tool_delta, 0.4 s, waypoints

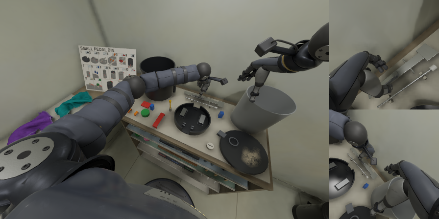R 304 263 320, 0 100 0, 12 0 99, 96, tips 15 -12 123, 21 106 124, 4 106 125, -13 107 122, -28 104 102. L 240 468 523, 0 100 0, -56 0 -83, 38, tips 15 -20 124, 23 -73 125, 6 -73 125, -10 -40 66, -21 -39 59. Base. Camera 545, 0 77 63, 100 0 0

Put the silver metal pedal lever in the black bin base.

R500500500 L515489519500500488500t500500500i500500501m500500500r500500500l500500500 B500500500
